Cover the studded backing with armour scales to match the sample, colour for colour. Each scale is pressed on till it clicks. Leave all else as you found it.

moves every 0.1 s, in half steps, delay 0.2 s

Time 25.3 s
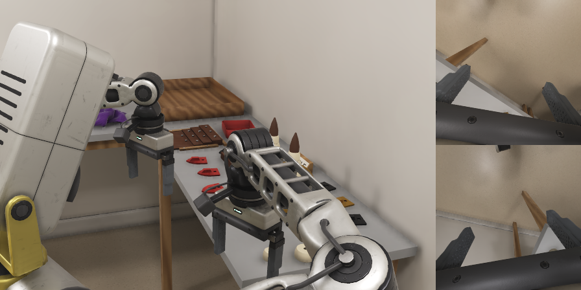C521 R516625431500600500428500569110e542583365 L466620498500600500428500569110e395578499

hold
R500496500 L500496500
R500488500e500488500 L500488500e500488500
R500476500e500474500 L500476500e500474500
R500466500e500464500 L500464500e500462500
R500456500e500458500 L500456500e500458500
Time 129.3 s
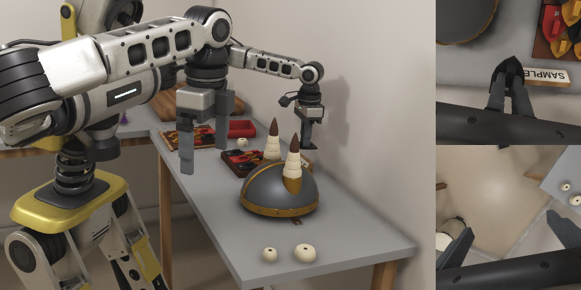C521 R498581443500600500544500590110e442539398 L567634600500600500481500598011e502570624

L433520585502496502500e425512524
L434520583502496502500
L432518581500496500500
L430516583500496500500
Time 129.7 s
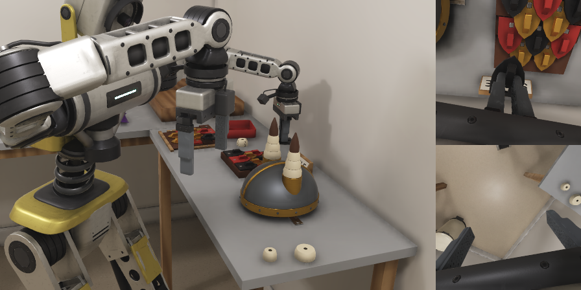C521 R498581443500600500544500590110e442539398 L553637618500600500478500598011e485572632

L432514583500496500500
L432512583500496502500e434502503
L430510583500496502500e440506501
L430510583e445504498
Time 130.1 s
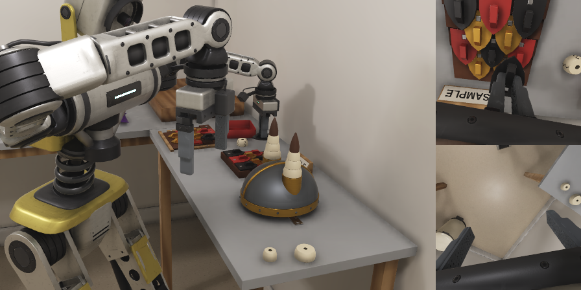C521 R498581443500600500544500590110e442539398 L538641636500600500476500597011e469571634

L428508582502496500500e446504496
L428506582502496500500
L428504582500496500500
L428502580500496500500
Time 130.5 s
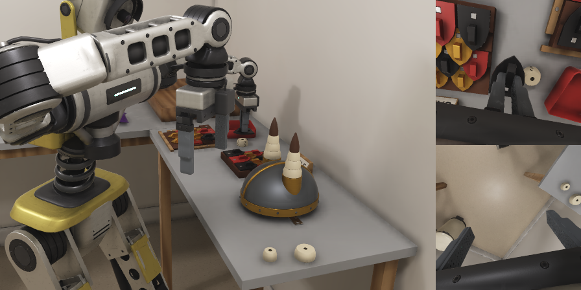C521 R498581443500600500544500590110e442538398 L523643654499600500473500596011e457572634

L428504582500496502500
L428504582500496502500
L428504580502496500500
L429504578502496500500
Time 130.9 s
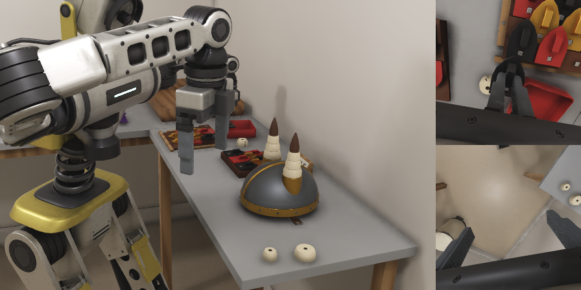C521 R498581443500600500544500590110e442538398 L507643672499600499470501595011e450573633

L434508573
L442516565500498500500
L458526548502498500500
L472532533
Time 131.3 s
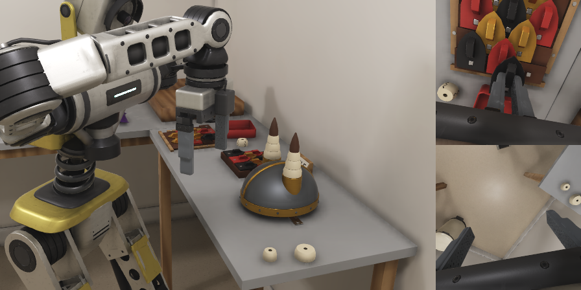C521 R498581443500600500544500590110e442538398 L493645688499600499468501595011e449574633

L486528517
L496520507500500500500
L500510502
hold
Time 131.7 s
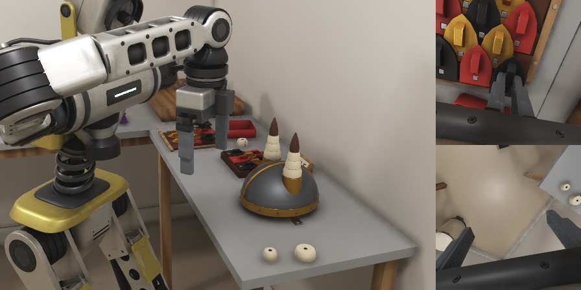C521 R498581443500600500544500590110e442538398 L487651694499600500467500594011e453579633

hold
L498504500
L498510502
L500514502
L502514500
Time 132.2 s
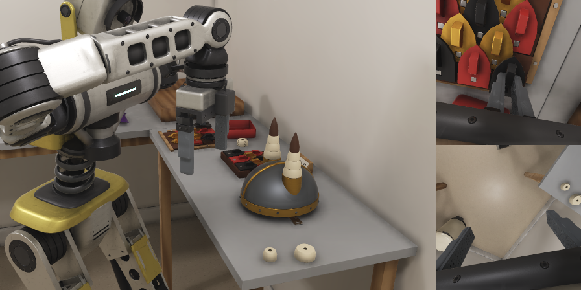C521 R498581443500600500544500590110e442538398 L487652694499600499467500594011e454580633

L500516500
L498520500
L496528499
L497536497
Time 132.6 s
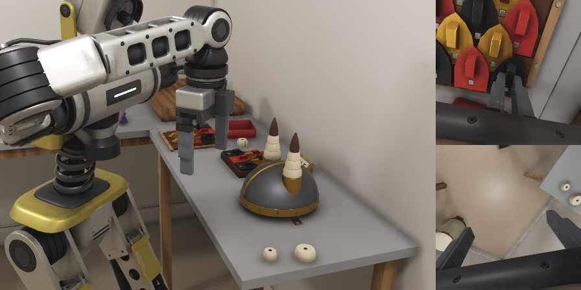C521 R498581442500600500544500590110e442538398 L487654694499600500467500594011e455581633

hold
hold
hold
L500518500
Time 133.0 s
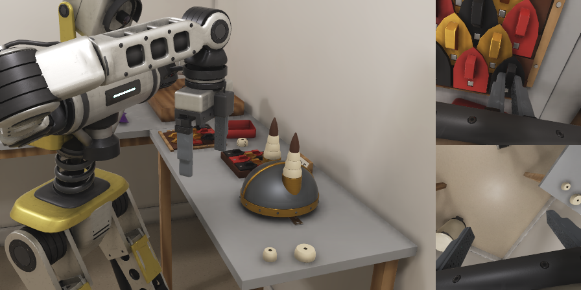C521 R498581442500600500544500590110e442538398 L487655694499600501467499594011e456582633

L500504500498500502525
L500500500
hold
hold
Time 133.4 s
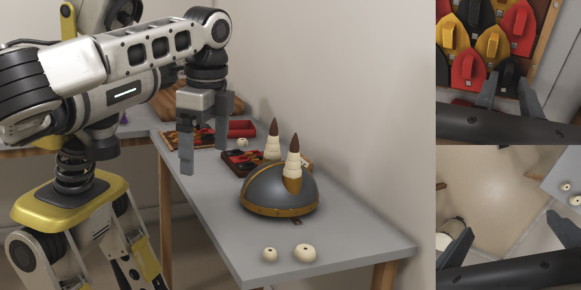C521 R498581443500600500544500590110e442538398 L487655695498600500467499594036e455581633

L502496500
L500476500
L498450500
L494422499
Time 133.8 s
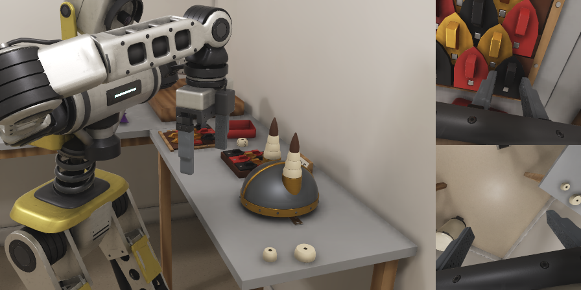C521 R498581443500600500544500590110e442538398 L487654694498600500467500594036e455581633

L492406498
L485404495
L477412491
L476434490
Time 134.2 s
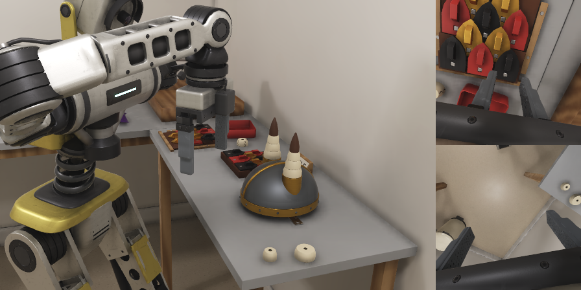C521 R498581443500600500544500590110e442538398 L486637694498600500467500594036e450573633

L479458493
L488482497
hold
hold
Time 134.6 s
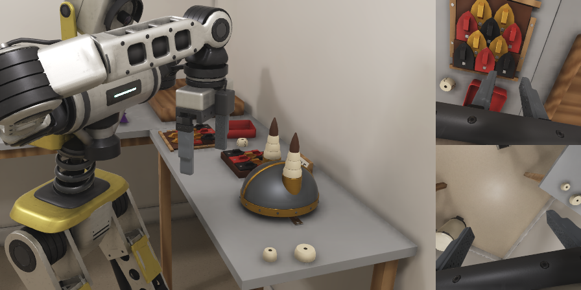C521 R498581443500600500544500590110e442538398 L481624692498600500467500594036e444566632

hold
hold
hold
hold
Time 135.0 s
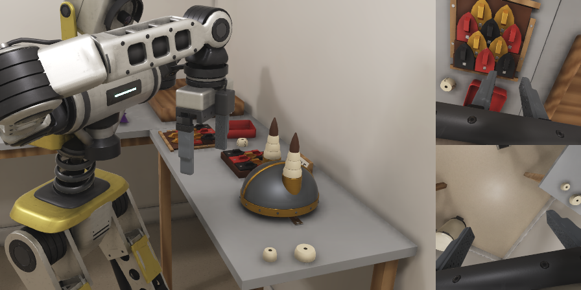C521 R498581443500600500544500590110e442538398 L481624692498600500467500594036e443565632

hold
hold
hold
hold
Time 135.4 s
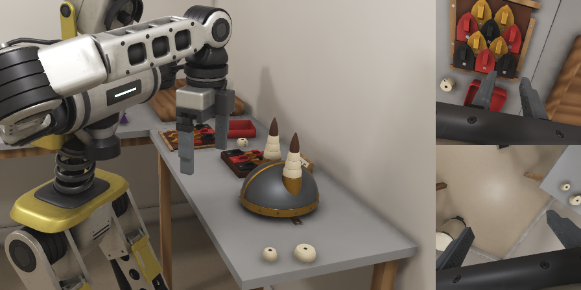C521 R498581443500600500544500590110e442538398 L481624692498600500467500594036e444565632

done
